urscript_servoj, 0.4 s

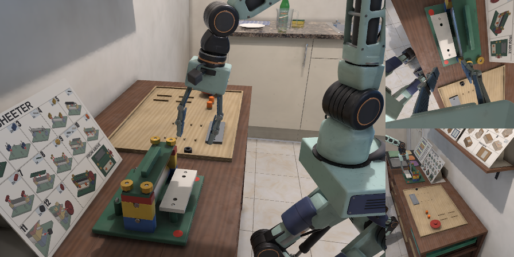R joints -17 -1 -15 121 -4 50 110, 428 -2 176, 19 -4 -98, 94 -27 19, 68. Torso joints 240. Base. Camera 503 747 548, -8 -90 -44, -100 9 -1
servoj([-0.2925, -0.0243, -0.2591, 2.1155, -0.0739, 0.8653, 1.9253])
rq_move(129)
set_torso([0.240])
set_base([0.000, 0.000, 0.0000])

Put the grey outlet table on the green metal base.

servoj([-0.1441, -0.0116, -0.4038, 2.1623, -0.0060, 0.8558, 1.5916])
rq_move(115)
